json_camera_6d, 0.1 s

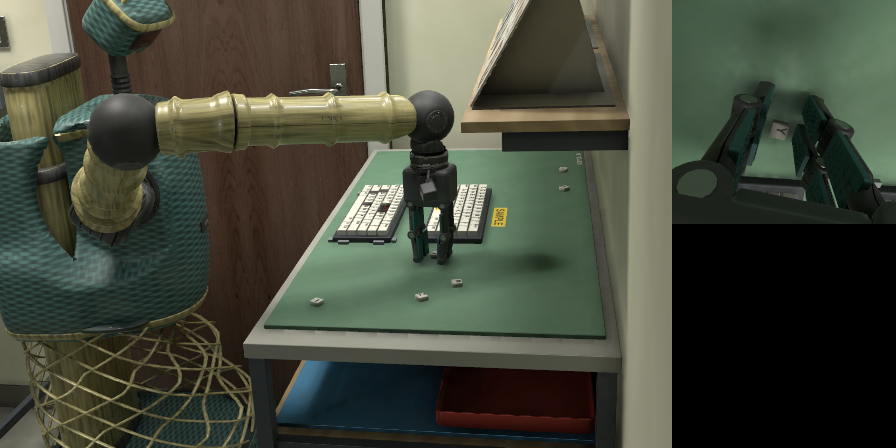R 166 43 1578, 7 94 32, -91 -7 41, 29. Base. Camera 600, -7 -94 -33
{"arm": {"position": [0.166, 0.043, 1.578], "rotation": [-0.406, 0.325, -0.854, -0.911, -0.072, 0.405], "gripper": 0.029}, "base": [0.000, 0.000, 0.000]}

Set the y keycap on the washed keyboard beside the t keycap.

{"arm": {"position": [0.166, 0.042, 1.579], "rotation": [-0.406, 0.325, -0.854, -0.911, -0.072, 0.406], "gripper": 0.010}, "base": [0.000, 0.000, 0.000]}
